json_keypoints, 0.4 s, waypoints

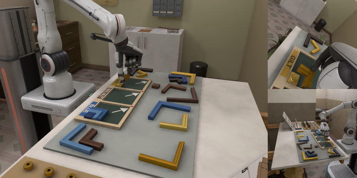R 424 57 87, 1 -1 -100, 13 99 -1, 31, tips 21 31 177, 22 103 178, 9 64 89, -14 60 80, -31 59 72. Base. Camera 767 -878 472, -28 86 -42, 95 31 0
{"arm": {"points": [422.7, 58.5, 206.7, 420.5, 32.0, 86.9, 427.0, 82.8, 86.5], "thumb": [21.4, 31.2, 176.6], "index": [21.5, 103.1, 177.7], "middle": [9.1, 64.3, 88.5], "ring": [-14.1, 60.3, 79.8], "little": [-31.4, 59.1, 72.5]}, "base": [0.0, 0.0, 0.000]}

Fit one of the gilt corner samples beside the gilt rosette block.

{"arm": {"points": [419.4, 73.1, 187.9, 418.7, 56.0, 67.8, 419.4, 92.2, 68.1], "thumb": [22.5, 49.9, 172.8], "index": [23.6, 84.7, 174.0], "middle": [9.2, 64.4, 88.4], "ring": [-14.3, 60.7, 79.6], "little": [-30.3, 59.2, 72.9]}}
